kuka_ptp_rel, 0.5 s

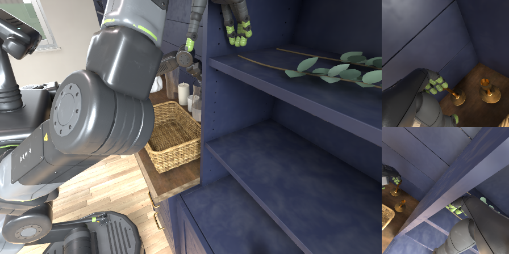R joints 141 33 -71 62 -98 110 -152, 534 -255 502, 0 0 -100, 100 0 0, 96, tips 15 -12 123, 21 106 124, 4 106 125, -13 107 122, -28 104 102. L joints 102 3 -59 48 57 -77 25, 716 -1 204, -2 -8 -100, -96 26 0, 59, tips 15 -10 124, 21 -84 126, 4 -85 125, -12 -85 122, -27 -87 110. Torso joints 163. Camera 283 -618 584, 38 72 -57, 88 -48 -2

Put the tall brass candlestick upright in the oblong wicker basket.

L: PTP_REL {A1 0.17, A2 -0.16, A3 -2.43, A4 0.17, A5 -1.46, A6 7.73, A7 -20.53}
L: GRIP(48.7)
L: SET_thumb({thumb_x 0.0, thumb_y -4.6, thumb_z 0.0})
L: SET_index({index_x 0.0, index_y 3.6, index_z -0.1})
L: SET_middle({middle_x 0.0, middle_y 2.2, middle_z 0.1})
L: SET_ring({ring_x 0.0, ring_y 2.4, ring_z 0.0})
L: SET_little({little_x -0.9, little_y 3.1, little_z -0.9})
